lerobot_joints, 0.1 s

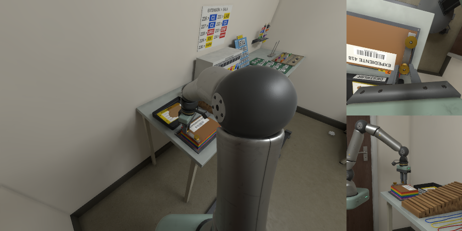R joints -23 15 -14 111 4 54 127, 478 79 76, 0 0 -100, -86 50 0, 26. Torso joints 370. Base. Head 0 42. Camera 16 150 588, 74 0 -67, 0 -100 0
{"j1.pos": -22.7, "j2.pos": 14.7, "j3.pos": -14.3, "j4.pos": 111.3, "j5.pos": 4.4, "j6.pos": 54.4, "j7.pos": 126.6, "grip.pos": 24, "t1.pos": 369.7, "forward.pos": 0.0, "left.pos": 0.0, "turn_left.pos": 0.0, "pan.pos": -0.1, "tilt.pos": 41.9}

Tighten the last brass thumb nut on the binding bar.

{"j1.pos": -24.9, "j2.pos": 14.8, "j3.pos": -16.9, "j4.pos": 111.3, "j5.pos": 5.1, "j6.pos": 54.6, "j7.pos": 143.1, "grip.pos": 1, "t1.pos": 369.8, "forward.pos": -0.1, "left.pos": 0.1, "turn_left.pos": 0.0, "pan.pos": -0.1, "tilt.pos": 41.9}
